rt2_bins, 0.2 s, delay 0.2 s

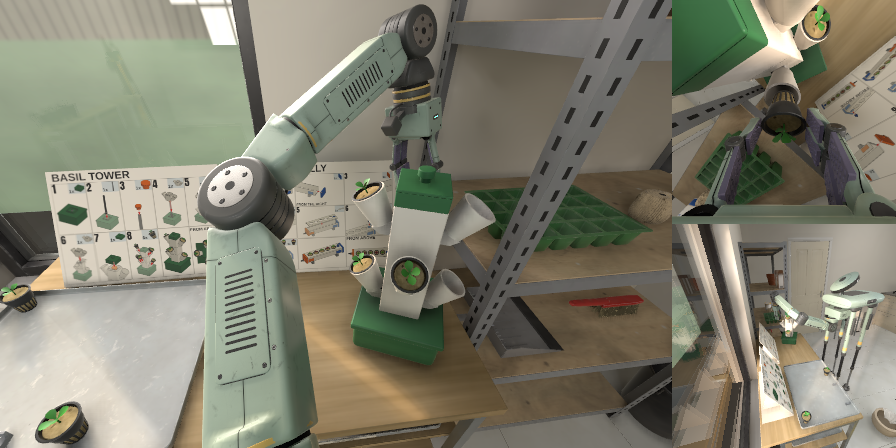R 656 -338 1112, -19 -16 -97, 85 47 -25, 56. Base. Head -18 36. Camera 239 -28 1364, 77 -25 -59, -31 -95 0

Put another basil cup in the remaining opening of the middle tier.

0 128 128 128 128 128 128 140 128 128 128 128 128
